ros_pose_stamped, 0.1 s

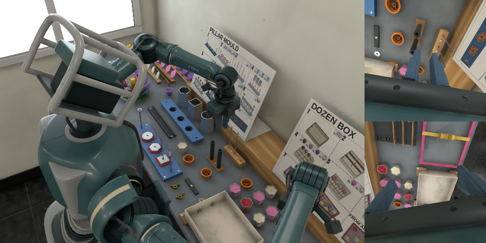R 395 -387 232, 0 0 -100, -94 -34 0, 110. L 498 69 180, -1 0 -100, 100 6 -1, 18. Base. Camera -45 -651 992, 35 66 -66, 88 -48 -1
right_pose: {position: {x: 0.3948, y: -0.3869, z: 0.2317}, orientation: {x: 0.819, y: -0.574, z: 0.002, w: 0.001}}
right_gripper: {position: 0.1100}
left_pose: {position: {x: 0.4976, y: 0.0693, z: 0.1804}, orientation: {x: -0.687, y: -0.727, z: 0.003, w: 0.001}}
left_gripper: {position: 0.0180}
base: {forward: 0.0000, left: 0.0000, turn_left: 0.000}

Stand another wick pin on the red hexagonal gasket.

right_pose: {position: {x: 0.3948, y: -0.3869, z: 0.2317}, orientation: {x: 0.819, y: -0.574, z: 0.001, w: 0.000}}
left_pose: {position: {x: 0.5384, y: 0.0504, z: 0.1774}, orientation: {x: -0.702, y: -0.712, z: -0.003, w: -0.002}}
base: {forward: -0.0001, left: 0.0001, turn_left: 0.000}
